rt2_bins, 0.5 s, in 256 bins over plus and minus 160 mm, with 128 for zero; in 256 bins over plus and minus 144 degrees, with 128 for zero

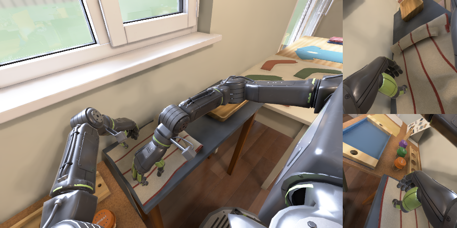R 378 220 47, -1 -1 -100, 26 97 -1, 34, tips 15 22 124, 21 71 125, 4 71 126, -12 72 121, -27 74 109. L 556 188 54, 5 -1 -100, -27 96 -2, 34, tips 15 -22 124, 21 -72 125, 4 -71 125, -13 -72 122, -27 -74 109. Base. Camera 133 339 532, 57 -51 -64, -69 -72 -4

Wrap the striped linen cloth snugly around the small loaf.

0 130 153 111 128 128 128 165 128 128 128 128 128 128 128 128 128 128 128 128 128 128 128 128 169 106 128 130 128 164 128 128 128 128 128 128 128 128 128 128 128 128 128 128 128 128 128 128
